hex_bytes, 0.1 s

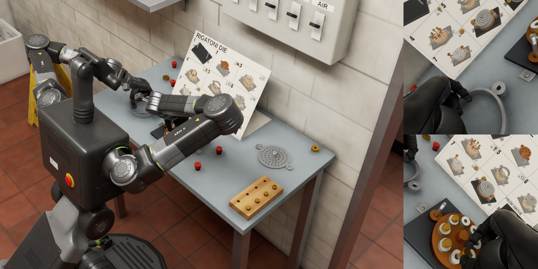R -103 1163 1323, 0 100 0, 56 0 83, 4, tips 15 31 124, 16 56 126, 7 45 63, -10 43 56, -22 42 51. L -246 1199 1530, 3 100 1, -88 3 -47, 40, tips 15 -9 125, 16 -84 126, 7 -44 74, -10 -40 66, -21 -39 59. Base. Camera 1245, 0 67 74, 100 0 0

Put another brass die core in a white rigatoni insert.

7F27FA804800800800FFF800800800800800800800800800800800800800800800800800800800800800957800800800800800800800800800800800800800800800800800800
